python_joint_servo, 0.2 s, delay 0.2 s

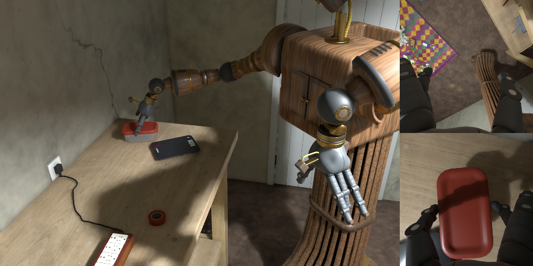R joints 6 60 73 52 -60 104, 541 -709 68, 42 -22 -88, -46 -89 0, 102, tips 0 -63 145, 23 99 132, 0 57 147, -23 99 132. L joints -10 141 120 133 -57 112, 436 370 351, 0 0 -100, 0 -100 0, 126, tips 0 76 145, 23 -101 130, 0 -74 147, -23 -101 130. Torso joints 910. Camera 1006 867 936, -39 -78 -50, -88 47 -4
right.servo_j([0.110, 1.042, 1.270, 0.915, -1.050, 1.822])
right.gripper.move(0.102)
right.move_thumb(0.000, -0.063, 0.145)
right.move_index(0.023, 0.099, 0.132)
right.move_middle(0.000, 0.057, 0.147)
right.move_ring(-0.023, 0.099, 0.132)
left.servo_j([-0.176, 2.467, 2.101, 2.324, -1.001, 1.952])
left.gripper.move(0.126)
left.move_thumb(0.000, 0.076, 0.145)
left.move_index(0.023, -0.101, 0.130)
left.move_middle(0.000, -0.074, 0.147)
left.move_ring(-0.023, -0.101, 0.130)
torso.move(0.910)

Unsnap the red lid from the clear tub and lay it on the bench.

right.servo_j([0.118, 1.035, 1.270, 0.907, -1.056, 1.822])
right.gripper.move(0.081)
right.move_thumb(0.000, -0.059, 0.145)
right.move_index(0.023, 0.103, 0.129)
right.move_middle(0.000, 0.051, 0.147)
right.move_ring(-0.023, 0.103, 0.129)
left.servo_j([-0.171, 2.457, 2.104, 2.315, -1.007, 1.960])
left.move_index(0.023, -0.103, 0.129)
left.move_ring(-0.023, -0.103, 0.129)
